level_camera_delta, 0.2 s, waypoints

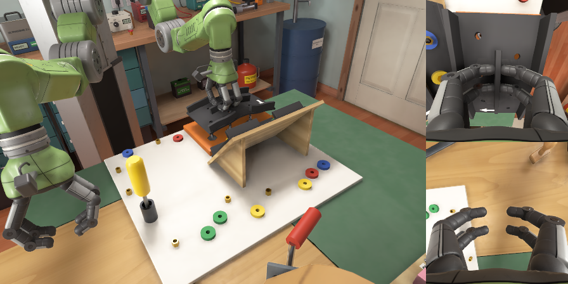R -264 380 293, 15 94 -30, -90 0 -44, 30, tips 18 -23 131, 18 23 130, -18 23 130, -18 -23 130. L 0 433 775, 0 100 0, -52 0 85, 6, tips 18 12 130, 18 -10 130, -18 -10 130, -18 12 130. Base. Camera 529, -4 59 81, 100 7 0

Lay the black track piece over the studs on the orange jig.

R500500500500500500501t500500500i500500500m500500500r500500500 L500500500500500500494t500486490i500521484m500521484r500477484 B500500500
